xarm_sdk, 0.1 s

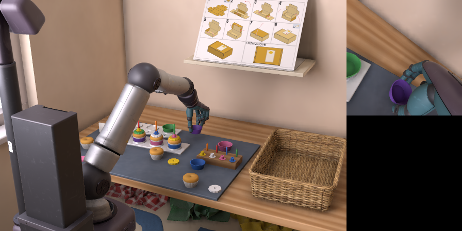R 721 -15 66, 0 0 -100, 100 -7 0, 51, tips 15 13 125, 23 79 126, 6 79 125, -10 41 63, -22 39 57. Camera -892 -821 830, 81 46 -37, 49 -87 -2
arm.set_servo_cartesian([720.9, -15.3, 66.3, -180.0, 0.2, 85.8])
arm.set_gripper_position(451)
arm.move_thumb(15.5, 13.2, 124.8)
arm.move_index(23.5, 78.8, 125.7)
arm.move_middle(6.2, 79.4, 125.5)
arm.move_ring(-10.0, 41.0, 62.7)
arm.move_little(-21.7, 39.3, 56.7)

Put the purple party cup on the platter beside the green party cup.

arm.set_servo_cartesian([720.4, 51.0, 80.7, -179.9, 0.3, 85.8])
arm.set_gripper_position(421)
arm.move_thumb(15.5, 15.5, 124.7)
arm.move_index(23.4, 78.6, 125.6)
arm.move_middle(6.3, 78.5, 125.2)
arm.move_ring(-10.0, 41.1, 62.6)
arm.move_little(-21.1, 39.2, 57.2)
